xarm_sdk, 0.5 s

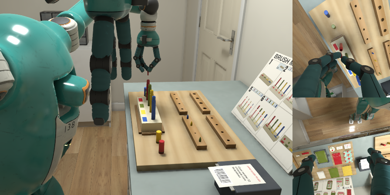R 321 -354 373, 0 0 -100, 0 100 0, 126, tips 0 -75 146, 12 74 147, -12 74 147. L 346 348 201, 0 0 -100, 93 -38 0, 4, tips 0 8 145, 12 -8 145, -12 -18 146. Base. Camera 379 -688 493, -3 93 -37, 100 4 1
right.set_servo_cartesian([321.0, -354.3, 373.3, 179.8, 0.0, 179.9])
right.set_gripper_position(850)
right.move_thumb(0.0, -74.9, 145.6)
right.move_index(11.5, 73.6, 146.7)
right.move_middle(-11.5, 73.6, 146.7)
left.set_servo_cartesian([345.8, 348.0, 201.2, 179.8, 0.2, 67.8])
left.set_gripper_position(24)
left.move_thumb(0.0, 7.9, 144.6)
left.move_index(11.5, -7.9, 144.5)
left.move_middle(-11.5, -17.8, 146.5)
base.move(0.0, 0.0, 0.0)

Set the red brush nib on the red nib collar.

right.set_servo_cartesian([321.1, -354.3, 373.2, 179.9, 0.0, 179.9])
left.set_servo_cartesian([346.5, 347.2, 196.1, 179.8, 0.1, 67.8])
left.set_gripper_position(4)
left.move_thumb(0.0, 6.8, 143.4)
left.move_index(11.5, -5.1, 143.5)
left.move_middle(-11.5, -17.4, 146.4)
base.move(-0.2, 0.1, 0.0)
